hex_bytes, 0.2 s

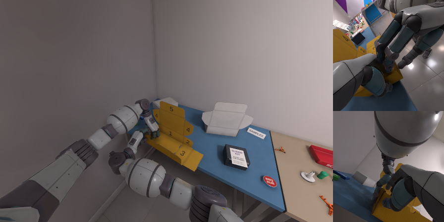R -142 586 581, 41 57 71, 28 -82 50, 30, tips 21 32 154, 30 82 155, 6 82 154. L -118 641 638, -14 99 9, -81 -17 56, 5, tips 21 -47 152, 30 -71 153, 6 -72 151. Base. Head 15 33. Camera 1547, 0 54 84, 100 0 0

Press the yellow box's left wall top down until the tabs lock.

7FB7CE837800800800C0A800800800800800800800800800800800800800800800FFF800800800800800800800800800800800800800800
